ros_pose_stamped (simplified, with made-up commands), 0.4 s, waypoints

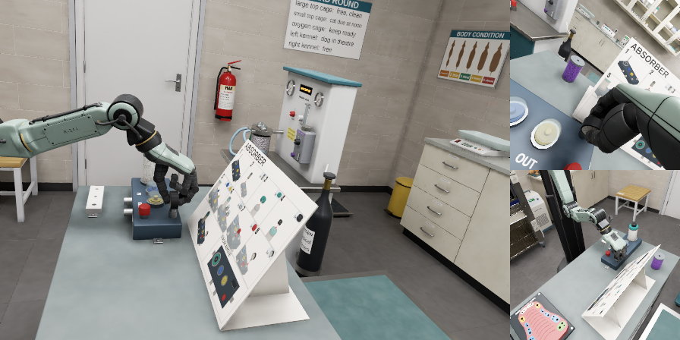R 630 273 101, 2 1 -100, 83 56 2, 14, tips 19 39 148, 31 72 150, 8 72 149, -13 51 68. Base. Camera 1038 -528 524, -23 92 -33, 95 29 15
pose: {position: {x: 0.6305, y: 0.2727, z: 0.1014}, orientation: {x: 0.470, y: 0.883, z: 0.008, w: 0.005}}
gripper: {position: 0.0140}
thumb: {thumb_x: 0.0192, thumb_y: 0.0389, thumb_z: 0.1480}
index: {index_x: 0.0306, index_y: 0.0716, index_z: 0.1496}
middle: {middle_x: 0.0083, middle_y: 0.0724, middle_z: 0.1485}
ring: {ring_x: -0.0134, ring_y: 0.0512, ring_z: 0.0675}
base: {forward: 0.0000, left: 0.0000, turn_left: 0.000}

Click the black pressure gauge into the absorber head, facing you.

pose: {position: {x: 0.6299, y: 0.2719, z: 0.1007}, orientation: {x: 0.470, y: 0.883, z: 0.007, w: 0.005}}
gripper: {position: 0.0156}
thumb: {thumb_x: 0.0191, thumb_y: 0.0377, thumb_z: 0.1483}
index: {index_x: 0.0304, index_y: 0.0729, index_z: 0.1497}
middle: {middle_x: 0.0082, middle_y: 0.0737, middle_z: 0.1488}
ring: {ring_x: -0.0133, ring_y: 0.0507, ring_z: 0.0678}
base: {forward: -0.0002, left: 0.0000, turn_left: 0.000}
